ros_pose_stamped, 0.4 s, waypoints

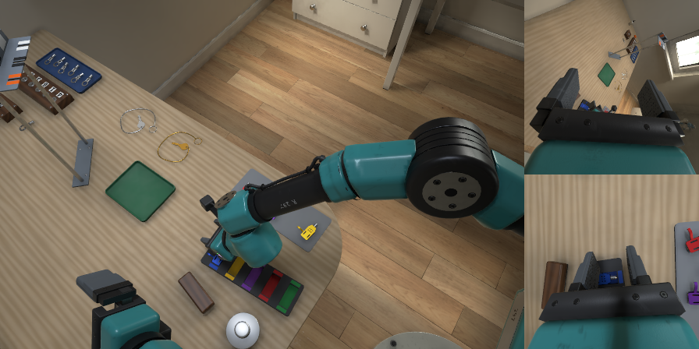R 793 65 57, 68 5 -73, 6 -100 -1, 44. L 712 306 416, 90 4 -44, 34 -70 63, 94. Camera 487 226 878, 33 -38 -87, -81 -58 -5
right_pose: {position: {x: 0.7934, y: 0.0655, z: 0.0567}, orientation: {x: -0.929, y: -0.027, z: -0.368, w: 0.014}}
right_gripper: {position: 0.0444}
left_pose: {position: {x: 0.7120, y: 0.3058, z: 0.4156}, orientation: {x: 0.778, y: 0.340, z: 0.494, w: 0.188}}
left_gripper: {position: 0.0940}

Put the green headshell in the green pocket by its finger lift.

right_pose: {position: {x: 0.7918, y: -0.0722, z: 0.0536}, orientation: {x: -0.933, y: -0.018, z: -0.359, w: 0.010}}
right_gripper: {position: 0.0604}
left_pose: {position: {x: 0.7121, y: 0.3056, z: 0.4157}, orientation: {x: 0.778, y: 0.340, z: 0.494, w: 0.188}}
